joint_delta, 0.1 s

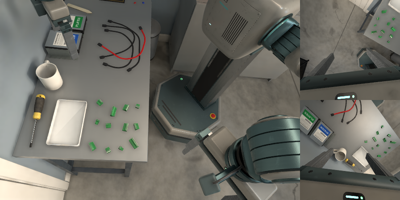R joints 113 24 -102 66 -70 97 -140, 723 -196 267, 0 0 -100, 0 100 0, 128. L joints 127 49 -111 86 113 -98 35, 618 378 298, 0 0 -100, 0 -100 0, 128. Torso joints 659. Camera 813 316 784, -35 -32 -88, -82 57 12

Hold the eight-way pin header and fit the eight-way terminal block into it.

R500500500500500501500496 L500500500500501500500497
